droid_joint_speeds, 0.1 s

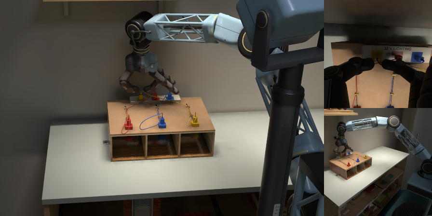R joints 0 48 46 65 135 -72 -41, 873 309 159, 22 -5 -97, -8 -100 3, 14, tips 0 -20 158, 30 121 161, 0 18 160, -30 125 157. Torso joints 380. Base. Camera -853 616 985, 87 -19 -45, -21 -98 2

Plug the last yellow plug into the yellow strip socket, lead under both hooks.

[0.07, -0.18, 0.08, 0.15, 0.06, -0.06, 0.05, 0.90, 0.000, -0.012, -0.001, 0.000, 0.000, 0.000, 0.000, 0.000, 0.000, 0.000, 0.000, 0.000, 0.000, 0.000, 0.000, 0.00]
